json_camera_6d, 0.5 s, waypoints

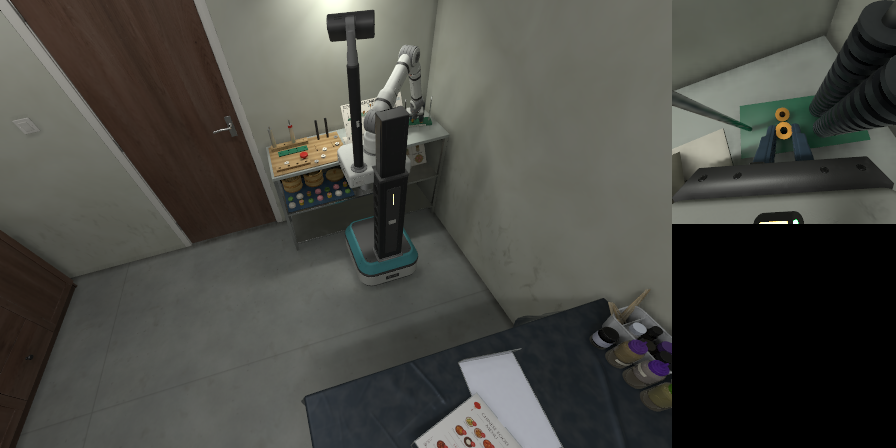R 555 -761 2161, 14 12 98, 99 -3 -13, 21. Base. Camera 2014, -11 -66 -74
{"arm": {"position": [0.555, -0.761, 2.161], "rotation": [-0.018, -0.993, 0.120, 0.990, -0.034, -0.134], "gripper": 0.021}, "base": [0.000, 0.000, 0.000]}

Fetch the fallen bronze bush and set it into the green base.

{"arm": {"position": [0.557, -0.755, 2.166], "rotation": [-0.018, -0.993, 0.120, 0.990, -0.034, -0.134], "gripper": 0.000}, "base": [0.000, 0.000, 0.001]}
